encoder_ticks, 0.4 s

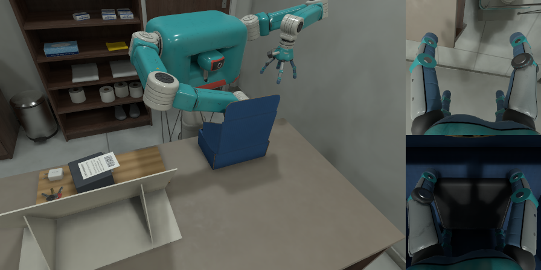R joints 86 36 -88 98 87 -73 46, 433 -88 838, 0 0 -100, 84 55 0, 126, tips 0 -72 123, 71 0 124, 0 70 124, -69 0 125. L joints 97 82 -73 138 -68 86 -59, 301 253 1026, 0 0 -100, -72 -70 0, 126, tips 0 73 123, 72 0 123, 0 -73 123, -73 0 123. Torso joints 411. Base. Camera 954 -630 1531, -61 45 -65, 55 83 6
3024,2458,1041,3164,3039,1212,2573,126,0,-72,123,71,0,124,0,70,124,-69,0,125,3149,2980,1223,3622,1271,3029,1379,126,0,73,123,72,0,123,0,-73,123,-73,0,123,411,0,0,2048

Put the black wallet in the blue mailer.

3024,2459,1043,3166,3041,1212,2572,126,0,-79,120,78,0,120,0,78,120,-77,0,120,3149,2980,1223,3622,1272,3029,1379,126,0,73,123,73,0,123,0,-74,123,-72,0,123,411,0,0,2048
